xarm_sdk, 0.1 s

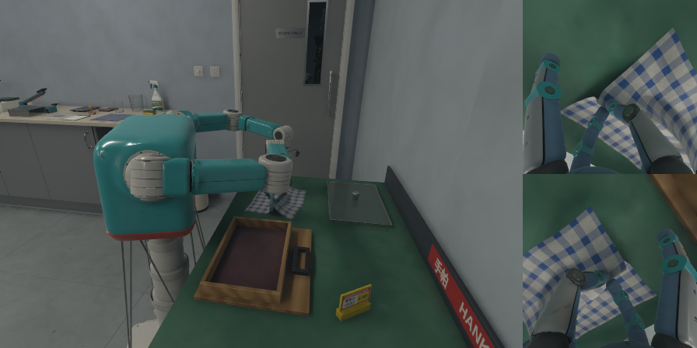R 425 60 58, 0 0 -100, -93 37 0, 0, tips 0 -10 121, 75 0 122, 0 3 120, -76 0 122. L 505 266 55, 0 0 -100, 93 -37 -1, 0, tips 0 2 124, 78 0 121, 0 -10 124, -76 0 122. Base. Camera 193 -941 604, 16 91 -39, 98 -18 0
right.set_servo_cartesian([424.7, 59.6, 58.0, -179.8, 0.1, -111.5])
right.set_gripper_position(0)
right.move_thumb(0.0, -10.2, 121.4)
right.move_index(75.3, 0.0, 121.7)
right.move_middle(0.0, 3.0, 119.6)
right.move_ring(-75.7, 0.0, 121.5)
left.set_servo_cartesian([505.4, 266.3, 55.5, -179.7, -0.1, 68.1])
left.set_gripper_position(0)
left.move_thumb(0.0, 1.9, 123.9)
left.move_index(78.3, 0.0, 121.2)
left.move_middle(0.0, -10.4, 123.9)
left.move_ring(-75.7, 0.0, 122.0)
base.move(0.0, 0.0, 0.0)

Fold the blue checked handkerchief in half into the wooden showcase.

right.set_servo_cartesian([424.6, 59.6, 69.5, -179.8, 0.1, -111.5])
right.move_thumb(0.0, -5.2, 118.5)
right.move_index(75.2, 0.0, 121.7)
right.move_middle(0.0, -1.5, 117.4)
right.move_ring(-76.0, 0.0, 121.1)
left.set_servo_cartesian([505.3, 266.3, 66.9, -179.7, -0.1, 68.1])
left.move_thumb(0.0, -7.9, 118.3)
left.move_index(78.2, 0.0, 121.2)
left.move_middle(0.0, 4.2, 116.2)
left.move_ring(-75.6, 0.0, 122.1)
base.move(0.2, 0.0, 0.0)
